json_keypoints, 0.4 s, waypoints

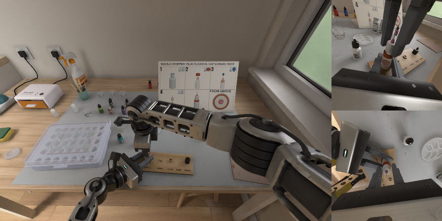R 393 162 80, 0 0 -100, 98 22 0, 28. L 392 162 35, 85 -46 -26, -48 -88 0, 25. Base. Head 14 43. Camera 121 20 560, 71 18 -68, 24 -97 0
{"right": {"points": [393.7, 162.5, 199.7, 370.0, 156.7, 79.8, 416.8, 167.1, 79.6]}, "left": {"points": [290.7, 217.2, 66.5, 381.7, 141.9, 35.5, 403.3, 181.7, 35.4]}, "base": [0.0, 0.0, 0.000], "head": [0.243, 0.749]}

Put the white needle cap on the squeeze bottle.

{"right": {"points": [393.6, 161.6, 199.9, 381.5, 141.0, 79.9, 405.4, 182.5, 79.9]}, "left": {"points": [290.5, 217.2, 66.6, 382.3, 143.2, 35.6, 402.6, 180.7, 35.4]}, "base": [-0.1, 0.0, 0.000]}
